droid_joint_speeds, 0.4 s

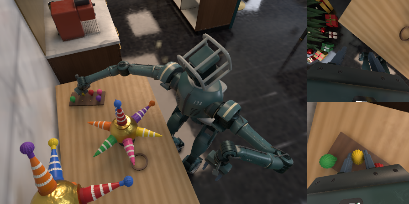R joints 72 65 -81 40 -113 68 -114, 450 -740 47, 2 -43 -90, -100 -7 1, 32. L joints 101 85 -69 130 101 -103 46, 335 337 269, 25 0 -97, 0 -100 0, 66. Torso joints 337. Base. Camera 764 387 1334, -40 -43 -81, -72 70 -1

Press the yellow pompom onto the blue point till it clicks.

[0.04, 0.02, 0.00, 0.04, -0.02, 0.04, 0.00, 0.72, 0.00, 0.00, 0.00, 0.00, 0.00, 0.00, 0.00, 0.40, 0.000, 0.000, 0.000, 0.000]
